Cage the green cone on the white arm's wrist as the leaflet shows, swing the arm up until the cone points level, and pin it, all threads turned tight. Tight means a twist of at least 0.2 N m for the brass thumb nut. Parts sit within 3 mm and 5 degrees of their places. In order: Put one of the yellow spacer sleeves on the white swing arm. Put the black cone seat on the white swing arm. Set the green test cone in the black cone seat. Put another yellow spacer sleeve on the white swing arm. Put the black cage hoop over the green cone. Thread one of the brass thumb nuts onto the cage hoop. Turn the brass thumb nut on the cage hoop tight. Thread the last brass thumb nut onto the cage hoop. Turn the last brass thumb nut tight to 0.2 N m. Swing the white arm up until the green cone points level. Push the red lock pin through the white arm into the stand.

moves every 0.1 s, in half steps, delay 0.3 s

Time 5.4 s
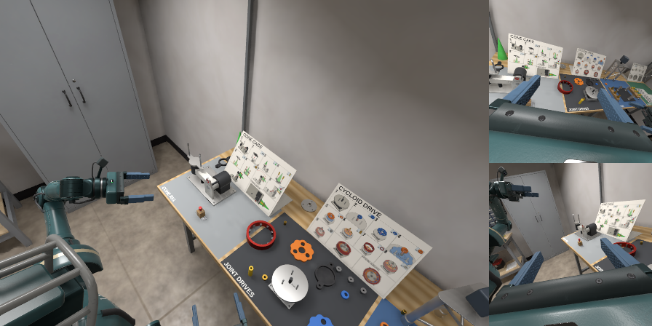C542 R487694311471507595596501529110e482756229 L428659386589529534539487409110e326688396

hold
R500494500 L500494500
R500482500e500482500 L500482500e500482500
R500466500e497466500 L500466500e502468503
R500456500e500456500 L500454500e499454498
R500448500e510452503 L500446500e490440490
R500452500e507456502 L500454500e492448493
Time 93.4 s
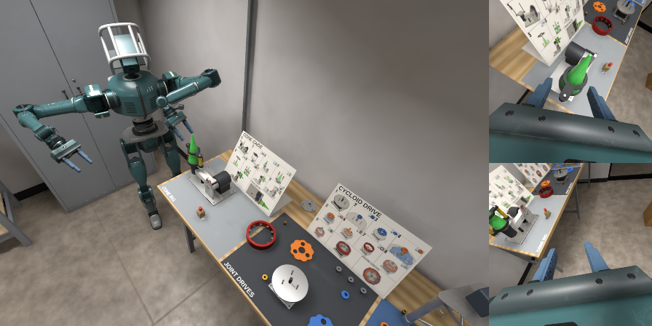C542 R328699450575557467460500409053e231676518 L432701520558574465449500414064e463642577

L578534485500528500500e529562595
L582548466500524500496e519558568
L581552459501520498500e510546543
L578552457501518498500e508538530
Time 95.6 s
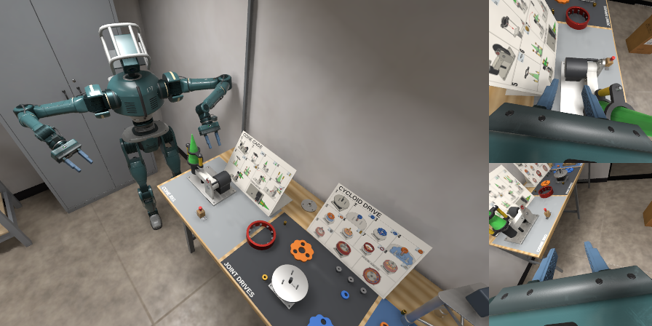C542 R328699450575557467460500409053e231676518 L468715514534574442414500449046e477667615

Le498538499
Le498540499
Le497544498
Le495544497
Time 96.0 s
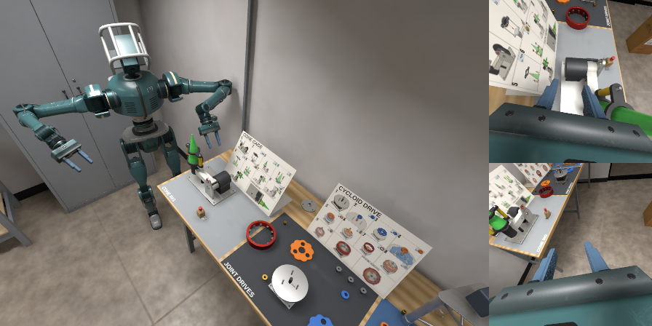C542 R328699450575557467460500409053e231676518 L468715514534574442414500449046e477675616

L498502499e492546493
Le492546493
Le491548492
Le487552490
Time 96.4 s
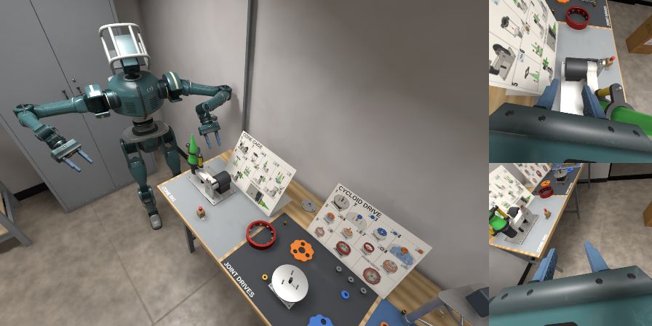C542 R328699450575557467459500409053e231676518 L468715514534574442414500449046e476685615

Le484556488
L498500499502502501500e479560484
Le475562479
Le472564477
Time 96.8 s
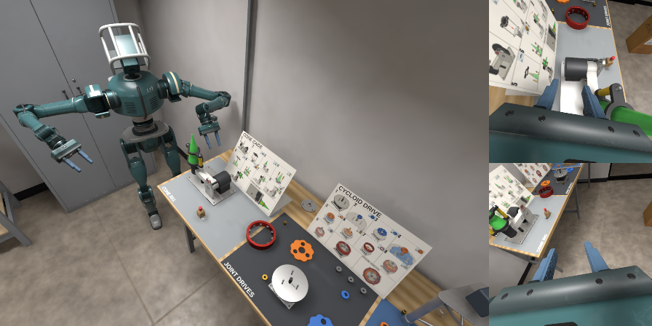C542 R328699450575557467459500409053e231676518 L468715514534574442414500449046e474695614

L500502500e467566474
Le460566470
L498500499e454564464
Le449562460
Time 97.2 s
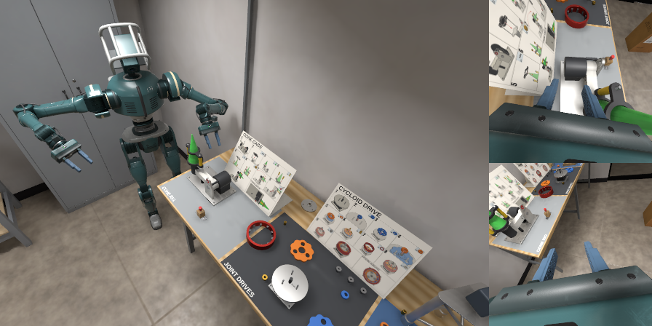C542 R328699450575557467460500409053e231676518 L468715514533574442413500450046e469709610

Le448556459
Le464536470
hold
L500500500
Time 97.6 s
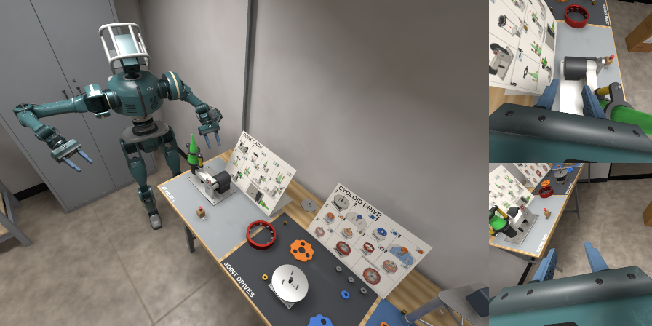C542 R328699450575557467459500409053e231676518 L468715514534574442414500450046e459723602

hold
hold
L510502522498502499500e517488539
L522502547498506499500e534472586
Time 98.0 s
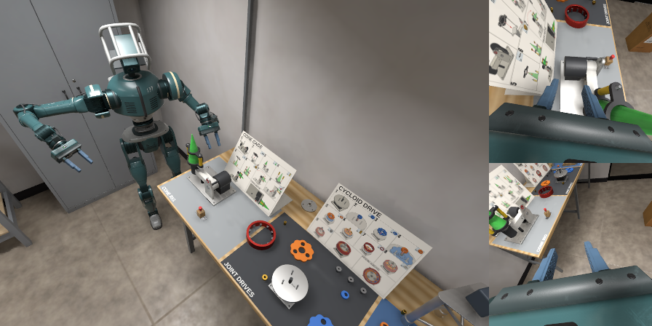C542 R328699450575557467459500409053e231676518 L468715514534574442414500449046e454728598

L530504572496508500500e529466618
L536506587496510500500
L537506593497512498500
L539506594497512498500e464500608
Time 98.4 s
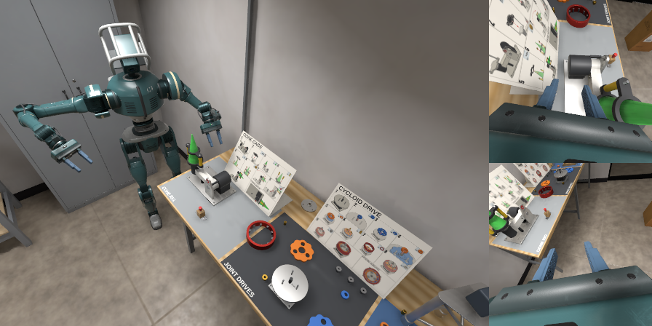C542 R328699450575557467460500409053e231676518 L471715521533573440412500452046e458725607

L541514590496512500500e445516588
L542528584496510500500e433526570
L543550573497506498500
L542572556497504498500
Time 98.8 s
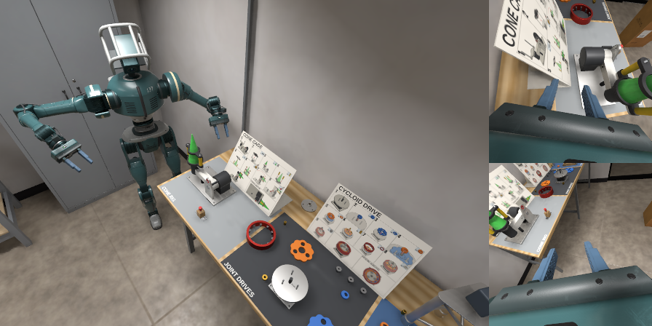C542 R328699451575557467460500409053e231676518 L479717541528571435408500460046e455722634

L540588534497500498500
L539592516497496498500
L548588500499488497500
L559572490499478497500
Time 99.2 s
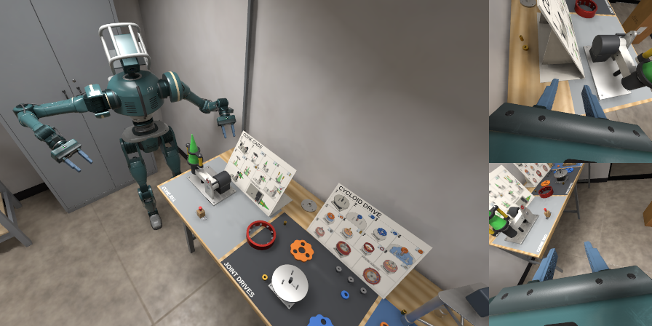C542 R328699451575557467460500409053e231676518 L487727555525569432406499465046e440728647

L571554481498470499500
L578538476497466498500
L580520472498466496500
L579512471498466499500
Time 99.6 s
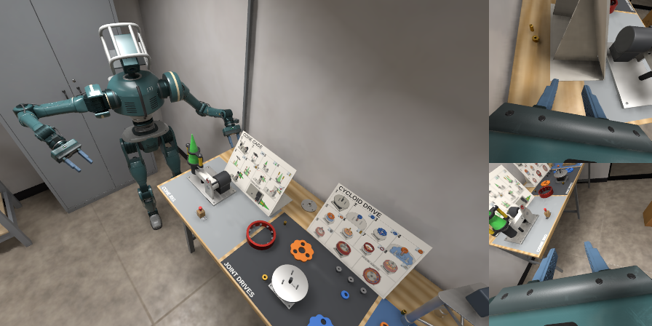C542 R328699450575557467459500409053e231676518 L500746555534567434411500454046e433733645

L578510468498470499500
L578510468498476499500e530504427
L576512467498484499500
L573514465
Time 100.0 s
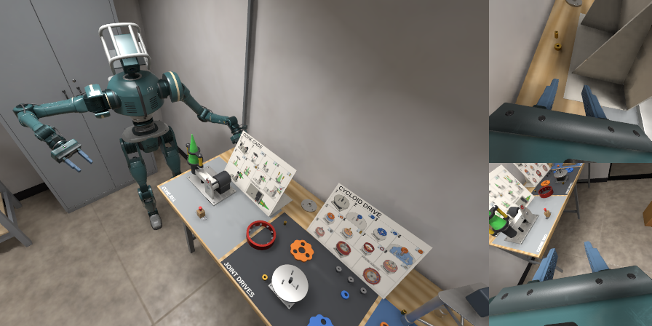C542 R328699450575557467459500409053e231676518 L518751549550565443425500434046e438737632

L569514464501502498500
L565514463500508500500
L557514465498512499500
L546512471498516499500
